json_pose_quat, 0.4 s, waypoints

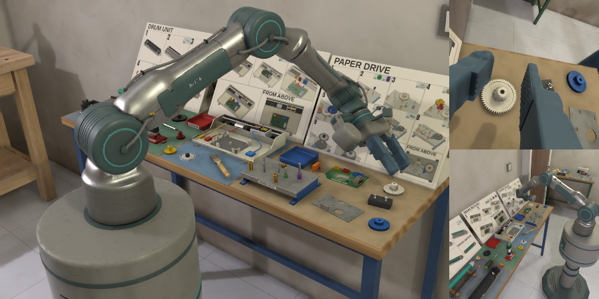R 433 -568 75, -55 -61 -57, -80 58 15, 35. Base. Camera -778 -559 741, 83 31 -46, 33 -94 -6
{"arm": {"position": [0.433, -0.568, 0.075], "rotation": [0.437, 0.434, -0.774, 0.148], "gripper": 0.035}, "base": [0.000, 0.000, 0.000]}

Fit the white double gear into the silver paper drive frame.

{"arm": {"position": [0.435, -0.574, 0.070], "rotation": [0.436, 0.452, -0.761, 0.162]}}
